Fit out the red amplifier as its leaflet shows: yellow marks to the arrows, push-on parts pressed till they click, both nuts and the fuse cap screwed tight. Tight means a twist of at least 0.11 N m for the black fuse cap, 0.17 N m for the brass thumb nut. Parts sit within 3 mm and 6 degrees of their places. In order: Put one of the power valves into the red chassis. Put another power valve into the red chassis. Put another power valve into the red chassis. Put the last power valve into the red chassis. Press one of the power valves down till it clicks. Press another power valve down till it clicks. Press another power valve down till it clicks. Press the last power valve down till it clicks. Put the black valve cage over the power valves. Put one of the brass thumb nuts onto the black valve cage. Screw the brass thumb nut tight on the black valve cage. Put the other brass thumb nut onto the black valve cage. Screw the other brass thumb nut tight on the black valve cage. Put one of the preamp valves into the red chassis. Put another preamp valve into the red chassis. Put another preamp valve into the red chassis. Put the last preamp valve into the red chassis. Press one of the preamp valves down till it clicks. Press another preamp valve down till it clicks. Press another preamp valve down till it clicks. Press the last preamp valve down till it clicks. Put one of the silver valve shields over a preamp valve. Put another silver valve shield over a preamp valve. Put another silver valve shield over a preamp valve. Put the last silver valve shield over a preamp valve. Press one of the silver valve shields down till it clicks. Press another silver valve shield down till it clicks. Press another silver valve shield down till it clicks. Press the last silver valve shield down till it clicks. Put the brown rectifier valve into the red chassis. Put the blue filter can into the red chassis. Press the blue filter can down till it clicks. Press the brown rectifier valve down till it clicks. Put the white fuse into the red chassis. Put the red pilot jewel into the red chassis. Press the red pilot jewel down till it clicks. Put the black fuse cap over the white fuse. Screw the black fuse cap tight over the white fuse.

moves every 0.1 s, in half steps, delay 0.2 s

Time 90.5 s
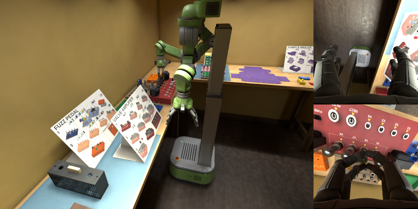C531 R502631600500600500496500400000t518493646i518506646m482508645r482494645e574591608 L525627421500600500402500518126t518574647i518426647m482426647r482574647e541586493

R494526483498472501500
R498532497i500496499
R501530502
R505534504500500500500
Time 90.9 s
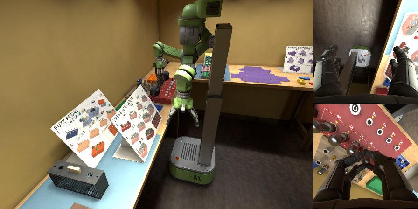C531 R499632592501600500538500407000t518493646i518506646m482507645r482494645e571591607 L525627421500600500402500518126t518574647i518426647m482426647r482574647e541586493

R505540504
R503540505
hold
hold
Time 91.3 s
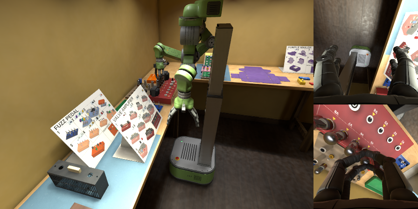C531 R498634591497600499539500408000t518493646i518506646m482507643r482495642e571593607 L526627421499600500402499519126t518574647i518426647m482426647r482574647e541586494

R502516506m500498502
R502496506m500498502r500500503
R500482504m500499501r500500502
R502472503
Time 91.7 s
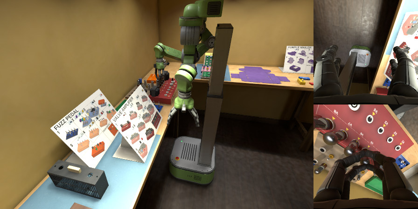C531 R498634591497600499539500408000t518493646i518506646m482507643r482495642e571593607 L526627421499600500402500519126t518574647i518426647m482426647r482574647e541586494

R504478502m500498499
hold
hold
Rm500497499r500502499
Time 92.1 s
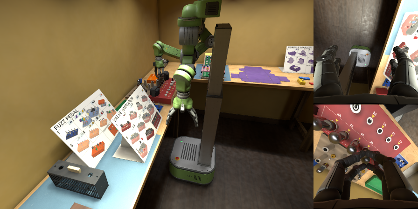C531 R498630592500600500539500408000t518493646i518506646m482507645r482494645e571590607 L525627421500600500402500518126t518574647i518426647m482426647r482574647e541586493

R498498501e494504499
R497488495498490501500t500496500i500503500m500503501r500497501e492502498
R493476485496482500500t500487501i500513501m500513502r500486502e486496497
R477464465495484503500t500481501i500520501m500519502r500480502e467488490
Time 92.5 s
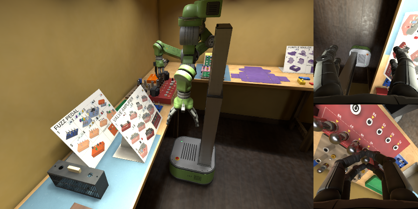C531 R498630592500600500538500408000t518493646i518506646m482507645r482494645e570590607 L525627421500600500402500518126t518574647i518426647m482426647r482574647e541586493

R459456443495492503500t500485500i500518501m500516501
R444452427495508503500i500511500r500490500
R434450419497522502500t500498500r500497500
R430444414499532503500i500501499m500501499
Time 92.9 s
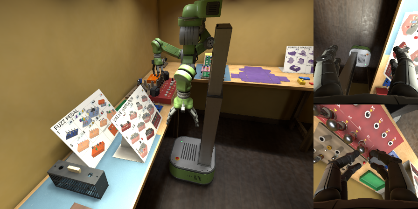C531 R493623584499600497547498412030t518476647i518522647m482522647r482477647e564588605 L525626421500600500402500519126t518574647i518426647m482426647r482574647e541586493

R431438416499536503500t500501500m500499500
R437430417498538501500i500499500m500499500r500501500
R445426421500538500500
R453426428502536499500t500501500
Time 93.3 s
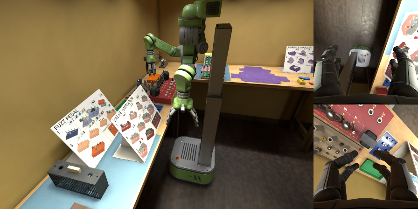C531 R481613569497600497532498405036t518474647i518526647m482526647r482474647e546580596 L525627421500600500402500519126t518574647i518426647m482426647r482574647e541586494

R458434434501534497500t500501500i500499500m500499500r500501500
R468456450501528497500
R477476465501520497500e468460473 Le499502498
R491492482
